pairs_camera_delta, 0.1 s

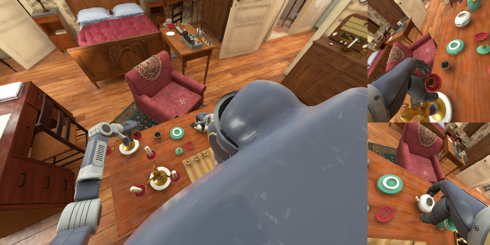R 108 16 799, 0 54 84, -24 -82 53, 61, tips 15 9 124, 24 85 125, 6 85 125, -10 40 66, -21 39 59. L -292 72 754, 0 54 84, -46 75 -48, 65, tips 15 -6 124, 24 -87 126, 6 -87 125, -10 -40 63, -22 -40 57. Base. Head -45 57. Camera 871, 0 -54 -84

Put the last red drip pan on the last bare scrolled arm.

R: position x=-15 y=+28 z=+15 rotation rx=+0.4 ry=+1.1 rz=+1.7 grip=+11 thumb thumb_x=+0 thumb_y=-6 thumb_z=+0 index index_x=+0 index_y=+5 index_z=+0 middle middle_x=+0 middle_y=+5 middle_z=+0 ring ring_x=+0 ring_y=+0 ring_z=+0 little little_x=+0 little_y=+0 little_z=+0 | L: position x=-7 y=-7 z=-23 rotation rx=-0.1 ry=-1.3 rz=-2.1 grip=+1 thumb thumb_x=+0 thumb_y=+0 thumb_z=+0 index index_x=+0 index_y=+0 index_z=+0 middle middle_x=+0 middle_y=+0 middle_z=+0 ring ring_x=+0 ring_y=+0 ring_z=+2 little little_x=+0 little_y=+0 little_z=+0 | base forward=+0 left=+0 turn_left=+0.0
